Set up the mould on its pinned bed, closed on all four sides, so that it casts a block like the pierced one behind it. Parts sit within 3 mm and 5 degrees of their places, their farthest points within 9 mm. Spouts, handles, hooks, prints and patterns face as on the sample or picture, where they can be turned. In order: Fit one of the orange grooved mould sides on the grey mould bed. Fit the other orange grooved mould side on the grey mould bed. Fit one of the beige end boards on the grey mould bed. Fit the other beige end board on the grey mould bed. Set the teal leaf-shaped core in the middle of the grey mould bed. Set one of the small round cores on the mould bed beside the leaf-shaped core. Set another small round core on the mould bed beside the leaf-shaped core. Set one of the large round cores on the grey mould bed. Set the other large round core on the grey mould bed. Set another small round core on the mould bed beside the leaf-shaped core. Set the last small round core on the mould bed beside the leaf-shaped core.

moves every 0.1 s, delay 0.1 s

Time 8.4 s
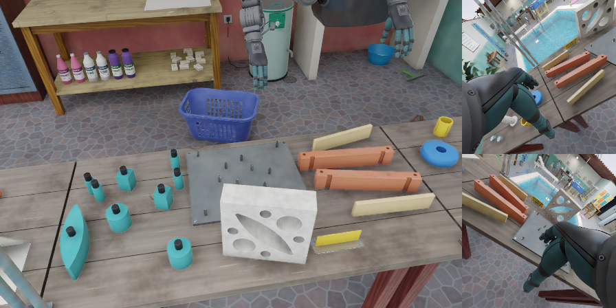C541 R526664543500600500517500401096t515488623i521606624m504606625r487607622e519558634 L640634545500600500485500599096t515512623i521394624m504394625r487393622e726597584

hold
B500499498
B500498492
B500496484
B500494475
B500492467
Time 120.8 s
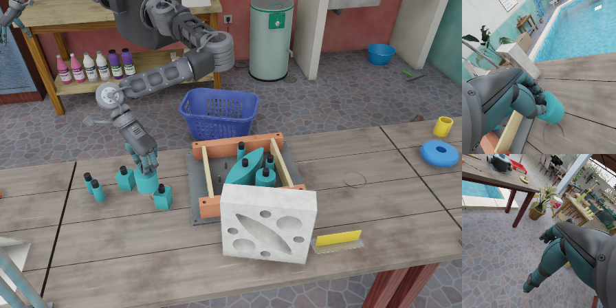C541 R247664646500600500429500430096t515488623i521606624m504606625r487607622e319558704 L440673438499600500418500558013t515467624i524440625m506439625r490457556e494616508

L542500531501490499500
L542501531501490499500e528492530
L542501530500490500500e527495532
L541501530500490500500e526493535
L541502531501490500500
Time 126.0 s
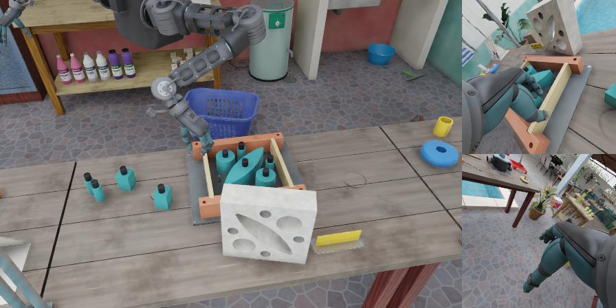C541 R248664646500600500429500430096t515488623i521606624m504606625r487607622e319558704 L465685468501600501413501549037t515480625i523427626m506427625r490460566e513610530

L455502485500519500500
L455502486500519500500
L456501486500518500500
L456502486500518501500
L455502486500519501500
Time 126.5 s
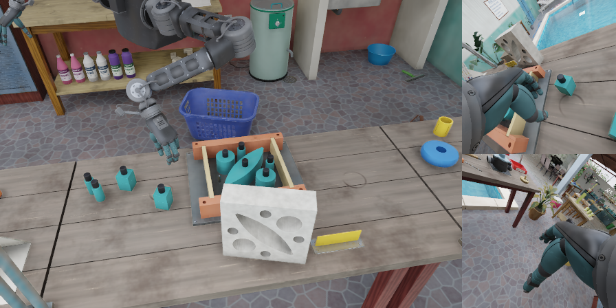C541 R247664646500600500429500430096t515488623i521606624m504606625r487607622e319558704 L440686460501600501435500576037t515480625i523427626m506427625r490460566e503614516

L456502486500519500500
L456501486500518500500
L455501485500518500500
L455502485500519500500
L456502486500519501500
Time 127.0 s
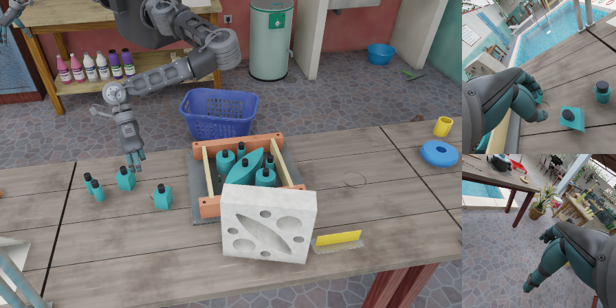C541 R247664646500600500429500430096t515488623i521606624m504606625r487607622e319558704 L416687452502600501466500594037t515480625i523427626m506427625r490460566e491618505

L456502487500518501500
L455502486499517501500
L455504486499515500500e472505484
L464506488500510500500
L474507491
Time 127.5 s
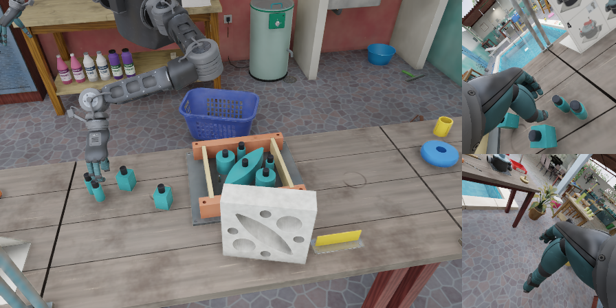C541 R247664646500600500429500430096t515488623i521606624m504606625r487607622e319558704 L393689445501600500494500600037t515480625i523427626m506427625r490460566e476622497

L487507496500501500500
hold
hold
hold
L500507500500500501500t500494500i500505500m500505500
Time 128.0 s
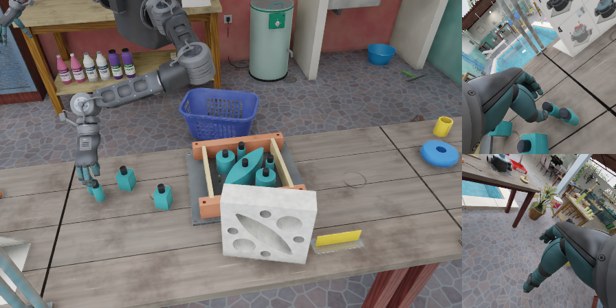C541 R248664646500600500429500430096t515488623i521606624m504606625r487607622e319558704 L389691444501600500495500600037t515480625i523427626m506427625r490460566e473623495

L500515501t500494499i500503499m500503499
L500519501499500501500t500495500i500505500m500504500
L499517501t501493498i500504499m500503499
L499510500t500499500i500502500m500502500
L500503500t500493498i500503499m500503499r500500499
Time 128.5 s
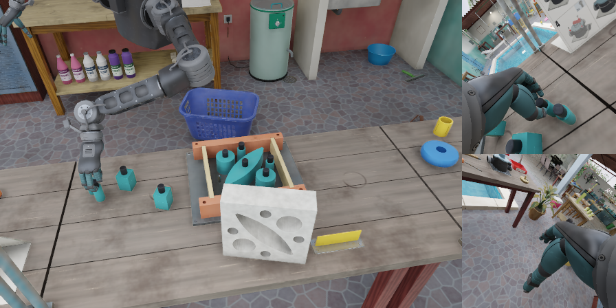C541 R247664646500600500429500430096t515488623i521606624m504606625r487607622e319558704 L389698445500600499495501600024t515472624i523433625m506432625r490460566e472625495

Lt501488497i500505499m500506498r500500497
Lt501486496i499506498m500507498
Lt500506502i500498501m500498501r500500502
Lt499510502i500497501m500496502r500500503
Lt499505502m500498501
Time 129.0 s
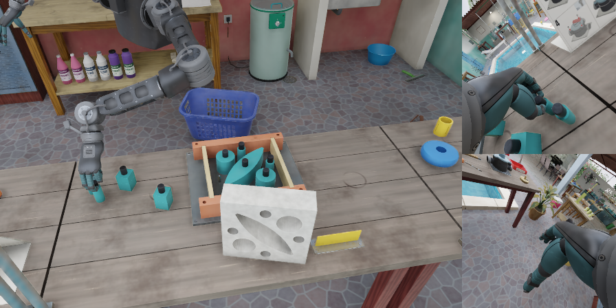C541 R247664646500600500429500430096t515488623i521606624m504606625r487607622e319558704 L389698444500600499494501600018t516468623i523434625m506435624r490460564e472625495

Lt500493498i500503499m500504499r500500499
Lt501484496i499507498m500508497r500500497
Lt500496500i500504500m500504500r500500501
Lt500503501i500498501m500499501r500500501
Lt500497500i500501500m500501500r500500501
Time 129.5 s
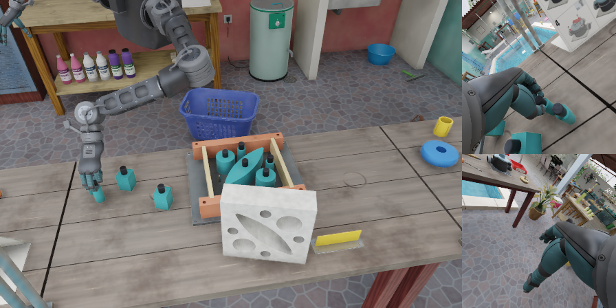C541 R247664646500600500429500430096t515488623i521606624m504606625r487607622e319558704 L389698444500600499494501600017t515468624i523435625m506436625r490460566e472625495

Lt501489497i500504499m500504498r500500497
Lt501488496
Lt501491498i499505499m500506499r500500497
Lt501492498r500500497
Li499506499m500506498
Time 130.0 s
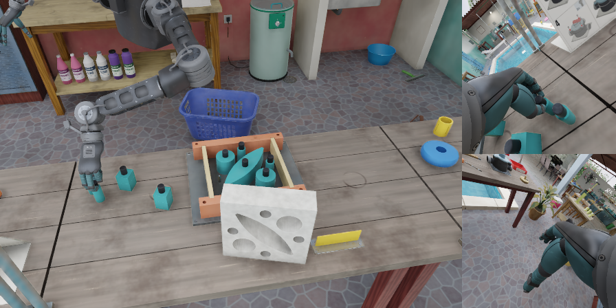C541 R247664646500600500429500430096t515488623i521606624m504606625r487607622e319558704 L389698444500600499494501600015t515467624i523436625m506437625r490460562e472625495

Lt501489497m500506498r500500497
Lr500499497
Lt501488496i499506498m499506498
Lr500499498
L500501500t501487496r500499498
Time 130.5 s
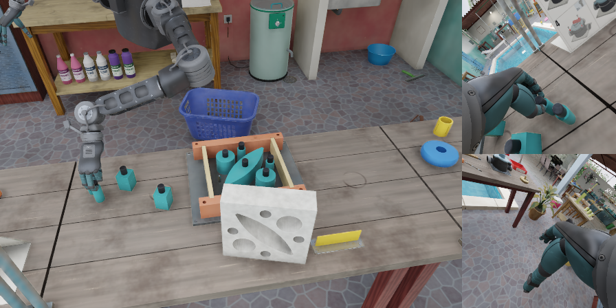C541 R247664646500600500429500430096t515488623i521606624m504606625r487607622e319558704 L389698444500600499494501600014t515467624i523437625m506438625r490459558e472625495

L500501501m500507497
Lr500499499
Li499507498r500499499
Lt501486496
hold
L500498500t501485495
L500492500
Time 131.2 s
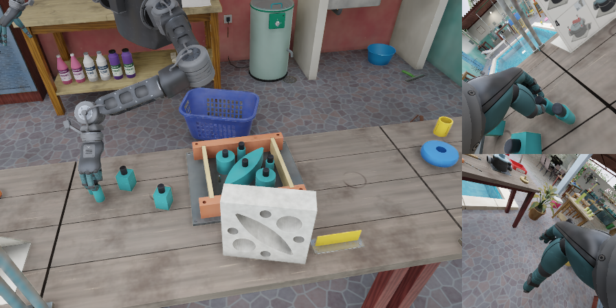C541 R247664646500600500429500430096t515488623i521606624m504606625r487607622e319558704 L389698445500600499494501600014t515466624i523437625m506438625r490457556e472625495

L500480500
L500466499500498500500
L507459499500496500500
L519459499500493500500
L534468499501491500500
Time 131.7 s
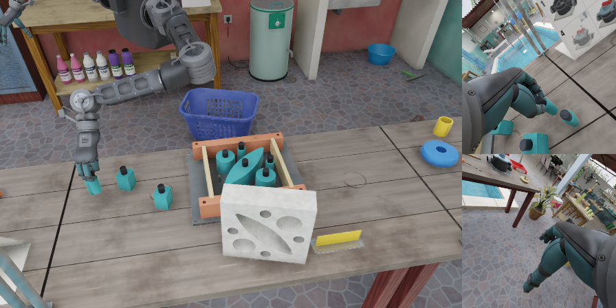C541 R247664646500600500429500430096t515488623i521606624m504606625r487607622e319558704 L391683445500600499490501600014t515466624i523437625m506438625r490457556e477621497

L546481500501489500500
L553490500500489500500
L555493500500489500500
L554493499500489500500
L554493499500489499500
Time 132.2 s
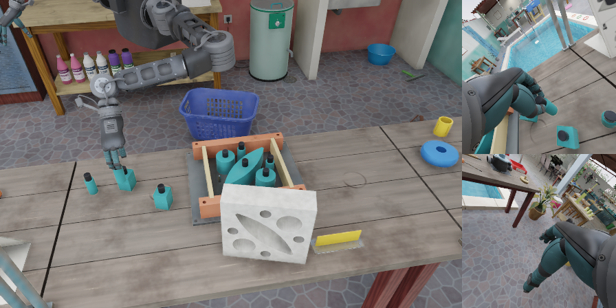C541 R248664646500600500429500430096t515488623i521606624m504606625r487607622e319558704 L417675444499600500471500596014t515466624i523437625m506438625r490457556e494616508

L554495500500489499500e527493525
L554496500500489500500e526496526
L554498500501489500500
L554499499501489500500
L555501499500489499500
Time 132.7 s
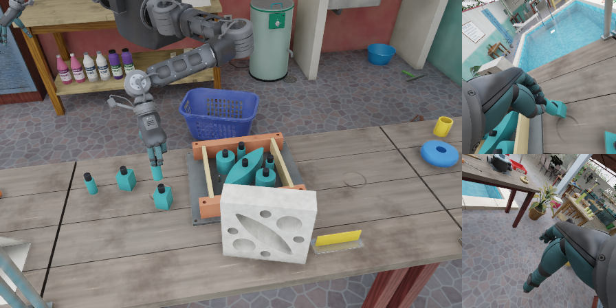C541 R247664646500600500429500430096t515488623i521606624m504606625r487607622e319558704 L447673444500600500451500587014t515466624i523437625m506438625r490457556e508613522

L555502500500489499500
L554502500500489500500
L554502499500489500500e513499523
L555502499500489499500t500485495i499508498
L555502500500489499500
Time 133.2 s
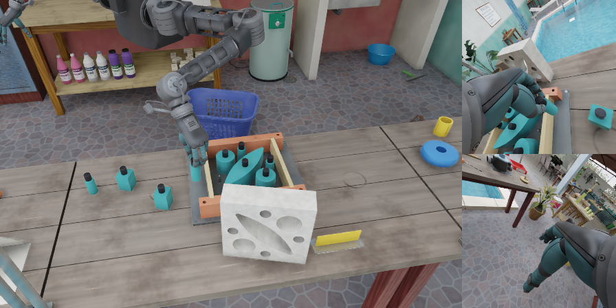C541 R247664646500600500429500430096t515488623i521606624m504606625r487607622e319558704 L476674443500600500434500576014t515466624i523437625m506438625r490457556e515611535

L555503500500489500500
L554503499500489500500
L550508500500490499500
L544517500500492499500
L531524500499495500500e501504502
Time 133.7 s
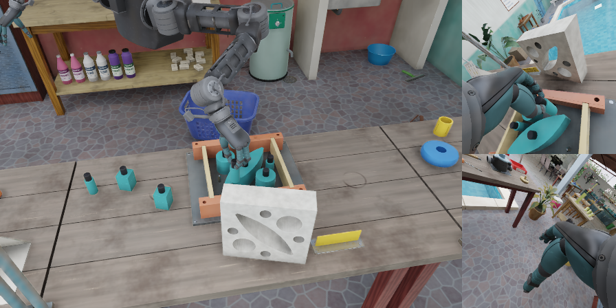C541 R248664646500600500429500430096t515488623i521606624m504606625r487607622e319558704 L505678443500600501421500561014t514466624i524437625m506437625r490457556e518609541

L515526500e500505499
L504520500e499503497
L500509500
hold
hold
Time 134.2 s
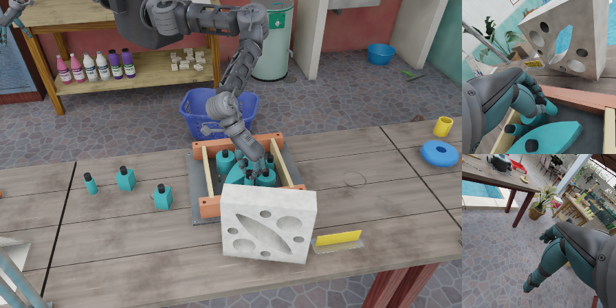C541 R247664646500600500429500430096t515488623i521606624m504606625r487607622e319558704 L511687443500600500419500559014t514466624i524437625m506437625r490457556e518610540

hold
hold
L500506500
L499513500499500500500
L499515500
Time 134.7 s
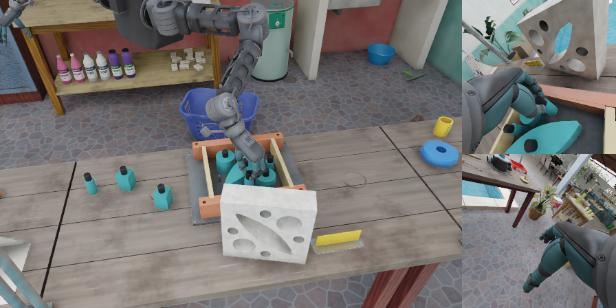C541 R248664646500600500429500430096t515488623i521606624m504606625r487607622e319558704 L511690443500600499419501559014t514466624i524437625m506437625r490457556e518611539

L499514500
L500512500
L500510500
hold
L500501500
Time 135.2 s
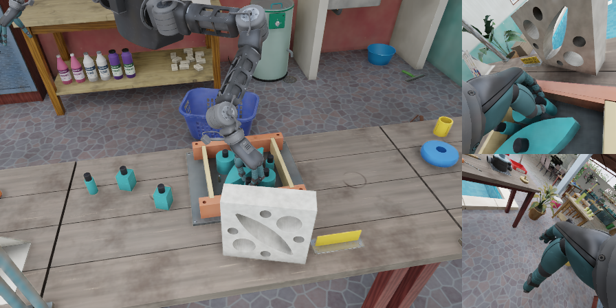C541 R248664646500600500429500430096t515488623i521606624m504606625r487607622e319558704 L510696443500600499419501559014t514466624i524437625m506437625r490457556e517611537

Lt503485495
hold
Lt502489496i499506498m500506498
Lt500496499i500502499m500502499
L500500500t499501500i500499500m500499500
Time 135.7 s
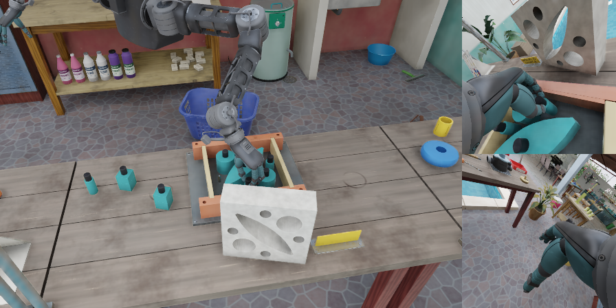C541 R248664646500600500429500430096t515488623i521606624m504606625r487607622e319558704 L511696443500600499419501559014t515467624i524437625m506437625r490457556e517611538

Lt499503500i500497500m500497500
Lt500505500i500495500m500495500
Lt500514500i500487500m500487500r500502504
Lt501512500i500490500m500490500r500503506
Li500494500m500494500r500503507
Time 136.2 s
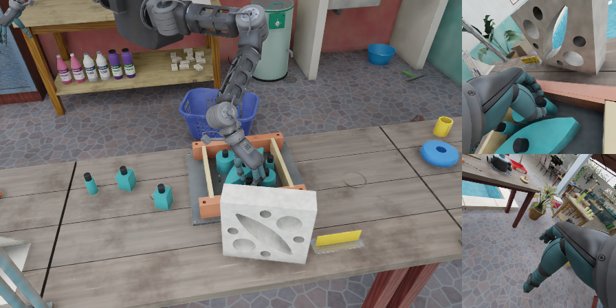C541 R247664646500600500429500430096t515488623i521606624m504606625r487607622e319558704 L511696443500600499419501559032t514476624i524428625m506428625r490458558e517611538

Lr500501506
L499497500i500501500r500500504
L498487500r500499503
L495478500
L481476501500502499500
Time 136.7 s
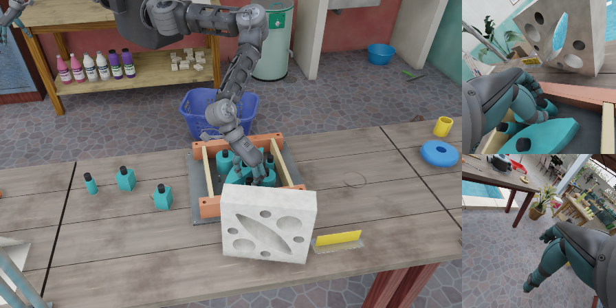C541 R247664646500600500429500430096t515488623i521606624m504606625r487607622e319558704 L509691443500600499419501559041t515481624i524425625m506425625r490460566e517610539

L464480502500504500500e500500500
L452489503500507500500e498503495
L448497503500511500500e497503492
L447501503501513500500
L447502503501513500500
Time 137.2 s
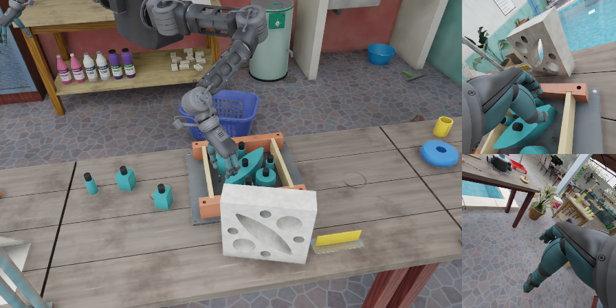C541 R247664646500600500429500430096t515488623i521606624m504606625r487607622e319558704 L488685445501600499428502569041t515481624i524425625m506425625r490460566e517611537

L447502503500512500500
L447501503500512501500
L446501503500513501500
L446502503501513500500
L447502503501513500500
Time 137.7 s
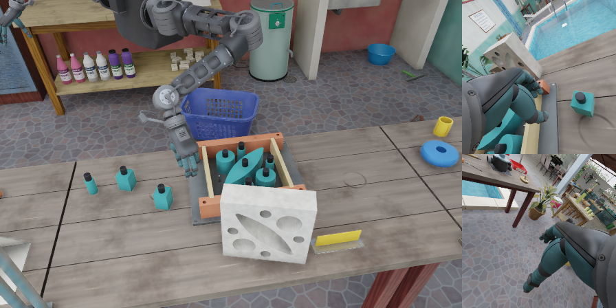C541 R248664646500600500429500430096t515488623i521606624m504606625r487607622e319558704 L456686447500600499448501585041t515481624i524425625m506425625r490460566e510612525

L447502503500513500500
L447501503500513500500
L447501503500513500500
L447502503500513500500
L447502503500512500500
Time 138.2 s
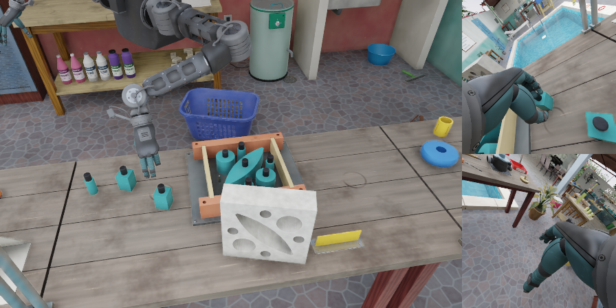C541 R247664646500600500429500430096t515488623i521606624m504606625r487607622e319558704 L428687449501600499471501596041t515481624i524425625m506425625r490460566e499616512

L447501503501512500500
L447501503501513500500
L447502503500513501500
L447502503500513501500
L448502503500511500500e466504480
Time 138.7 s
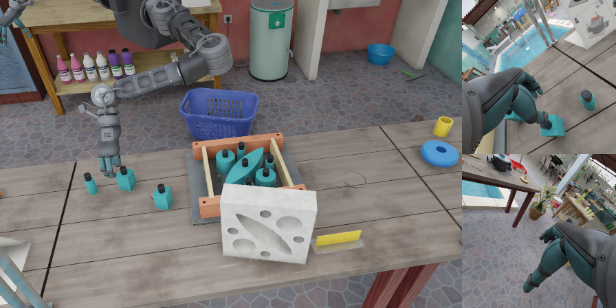C541 R248664646500600500429500430096t515488623i521606624m504606625r487607622e319558704 L399688451501600500494500600041t515481624i524425625m506425625r490460566e483620500

L451503503500508500500
L461505502500505500500
L474508502500503500500
L487506501
hold
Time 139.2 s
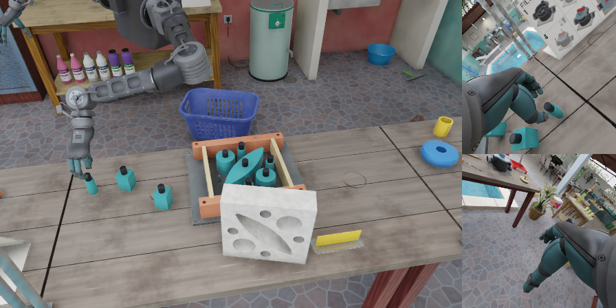C541 R247664646500600500429500430096t515488623i521606624m504606625r487607622e319558704 L381690452501600500503500600041t515481624i524425625m506425625r490460566e469622494

hold
hold
L500508501t500496500i500505500m500504500
L500516501500500501500
L501519501m500505500
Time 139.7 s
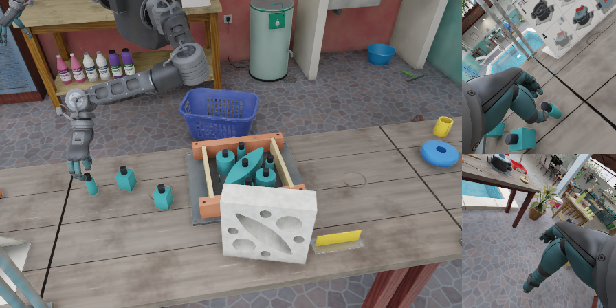C541 R247664646500600500429500430096t515488623i521606624m504606625r487607622e319558704 L381694452500600500503500600035t515479624i524429625m506428625r490460566e468624494

L501517501t500497500i500504500m500504500
L500511500
Lt500497500i500502500
L500500500t500499500
Lt500494499i499503499m500503499r500500499
Lt500499500i500501500m500501500r500501500
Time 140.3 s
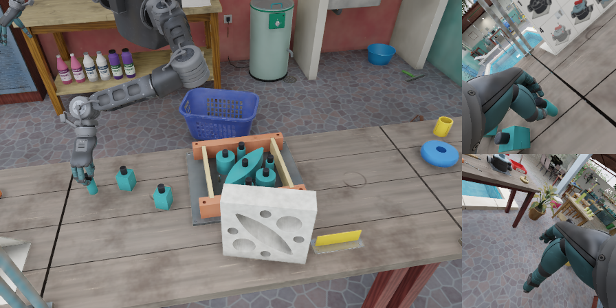C541 R247664646500600500429500430096t515488623i521606624m504606625r487607622e319558704 L381699452500600500503500600028t515475624i524433625m506432625r490460566e468625494

Lt500493499i500504499m500504499r500500499
Lt500492501i500503501m500503501r500500501
Lm500504501
Lt500498501i500503501m500503501
Lt500504500i500499500
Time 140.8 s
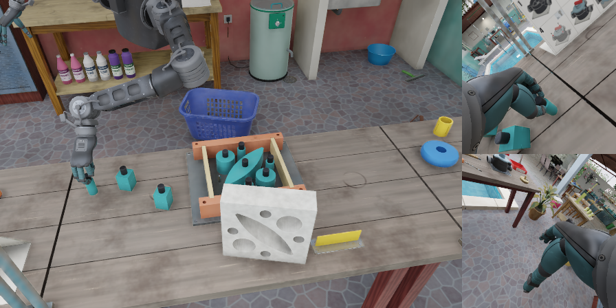C541 R247664646500600500429500430096t515488623i521606624m504606625r487607622e319558704 L381698452500600500503500600016t515468625i524436626m506436626r490460566e468625494

Lt500494498i500504499m500503499r500500499
Lt501486496i499506498m500505498r500500497
Lt501484495i499508498m500506497
Lt501488497i499506498m500505497r500500497
Li499507498m500506497r500500497
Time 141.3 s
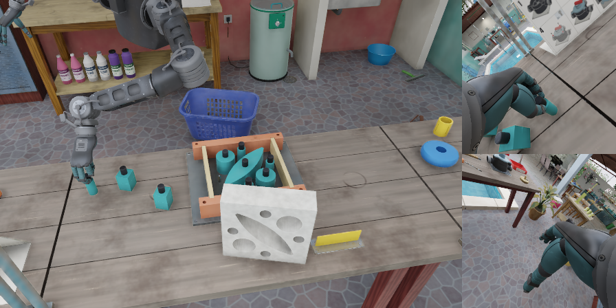C541 R247664646500600500429500430096t515488623i521606624m504606625r487607622e319558704 L381698452500600500503500600014t515467624i524437625m506438625r490460564e468625494

Lt501488497
Lr500500497
Lt501487496r500500497
Li499507498
L500497500t501486496i499508498m500507498r500499497
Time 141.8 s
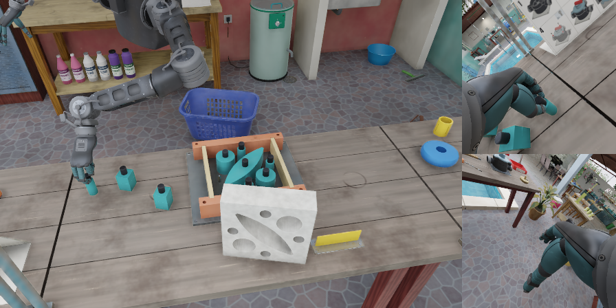C541 R247664646500600500429500430096t515488623i521606624m504606625r487607622e319558704 L381698452500600500503500600014t515467624i524438625m506438625r490460559e468625494

L501492500
L504482500500499500500t502486495m500507497
L510472500500498500500i498508497r500499499
L518465501500495500500t502484495m499508497
L528463502500492500500i498509497m499508497r500499499
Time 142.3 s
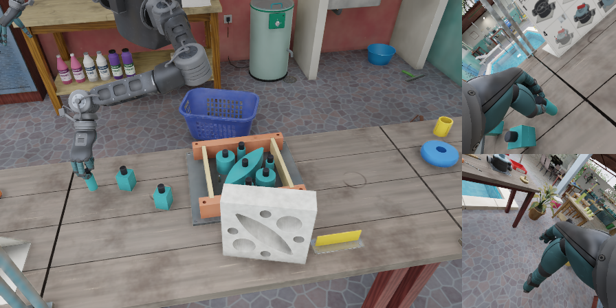C541 R247664646500600500429500430096t515488623i521606624m504606625r487607622e319558704 L384689453500600500501500600014t515467624i524438625m507438625r490458557e473622495

L535464503501490500500r500499499
L540467503501489500500t502484494
L544476504500488500500
L548487504500488500500
L551496505501488500500
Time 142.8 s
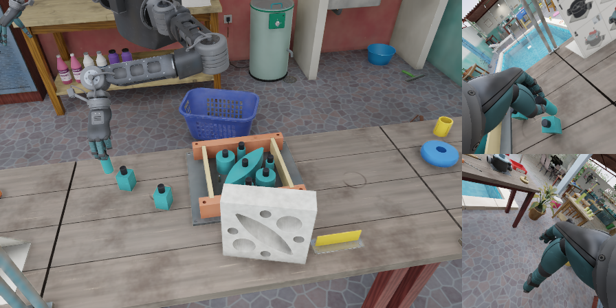C541 R247664646500600500429500430096t515488623i521606624m504606625r487607622e319558704 L405673454499600500481500598013t515467624i524438625m506438625r490457556e490617504

L551499504501489500500
L551500504500489499500
Re500500500 L551502504500488499500e528498529
L552503505501488500500
L551502505501488500500
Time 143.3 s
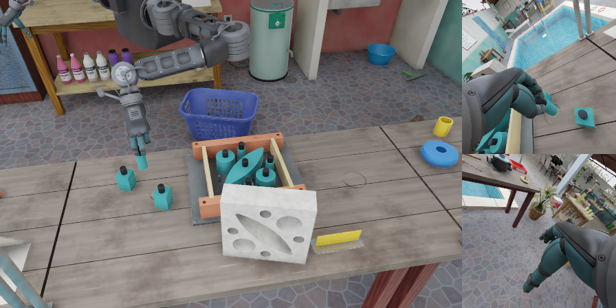C541 R247664646500600500429500430096t515488623i521606624m504606625r487607622e319558704 L433673457500600501460499592013t515467624i524438625m506438625r490457556e506615520

L552502504500488499500
L551502504500489500500
L551502505501489500500
L552502505501488499500e516498532
L552502504500488499500e513500530
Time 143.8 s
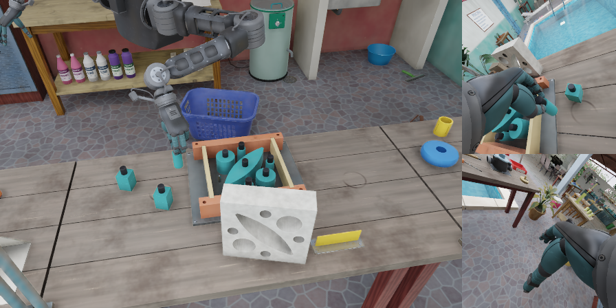C541 R248664646500600500429500430096t515488623i521606624m504606625r487607622e319558704 L458675459499600501443498582013t515467624i524438625m506438625r490457556e515612534

L551502504500488500500
L547508504500489500500
L540519503500492500500
L528524502500494499500t501484495m500507497
L513525502
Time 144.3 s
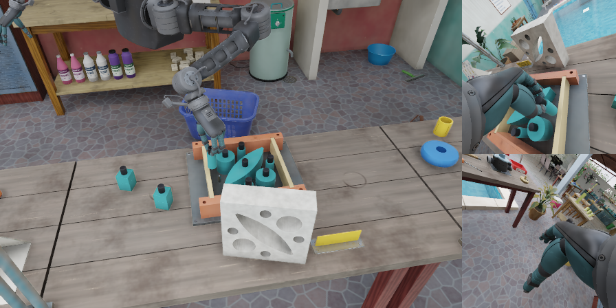C541 R248664646500600500429500430096t515488623i521606624m504606625r487607622e319558704 L485681461499600502427498568013t515467624i524438625m506438625r490457556e521611548

L503518500
L500508500
hold
L500500500
hold
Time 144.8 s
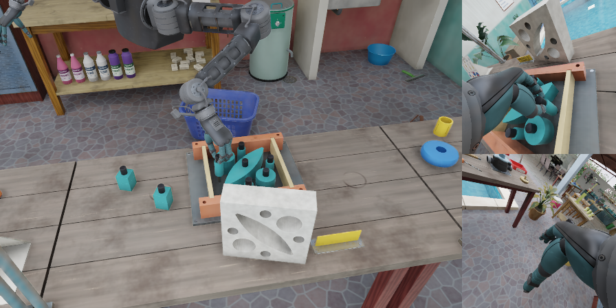C541 R247664646500600500429500430096t515488623i521606624m504606625r487607622e319558704 L487687461500600502426499567013t515467624i524438625m506438625r490457556e520611547

L499501499
L499504499499500500500
L499508499498500500500e500503499
L500510499498500499500e500506499
L500512500e500503498
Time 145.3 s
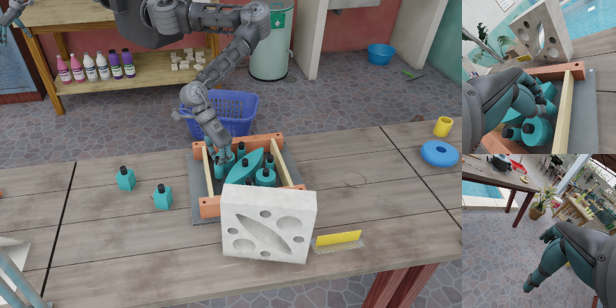C541 R247664646500600500429500430096t515488623i521606624m504606625r487607622e319558704 L487690460500600500426500567013t515467624i524438625m506438625r490457556e520612546

L500513500
L500512500
L499510500
L500506500
hold
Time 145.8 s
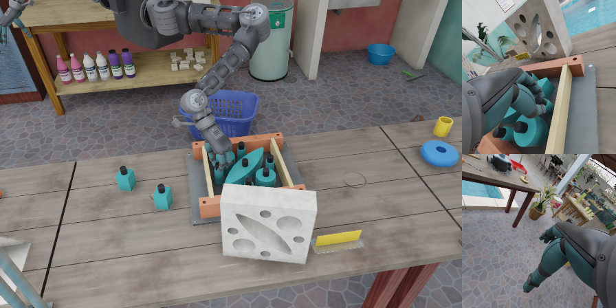C541 R248664646500600500429500430096t515488623i521606624m504606625r487607622e319558704 L487696460501600499426501567013t515467624i524438625m506438625r490457556e519612544

L500501500
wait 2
Lt500492498i499505499m500504499
L500500500t501500500i500501500m500501500
Lt500502500i500498500m500498500
Lt500504500i500496500m500496500
Lt500510500i500489500m500489500r500501502
Lt500513500i500486500m500485500r500502506
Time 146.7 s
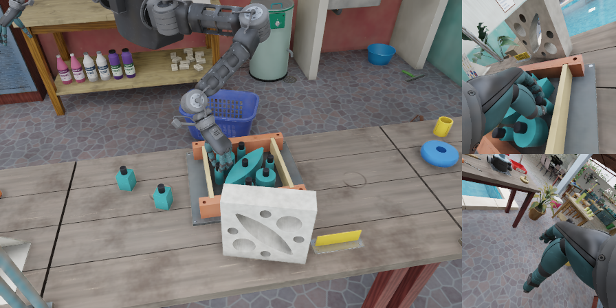C541 R247664646500600500429500430096t515488623i521606624m504606625r487607622e319558704 L487696460500600499426501567023t515472624i524433626m506434625r490457556e519612544

Lt500510500i500491500m500490500r500503507
Lm500496500r500502506
Lm500501500r500500505
L500495500t500509500i500492500m500492500
L500485500t500510500i500491500m500491500r500500502
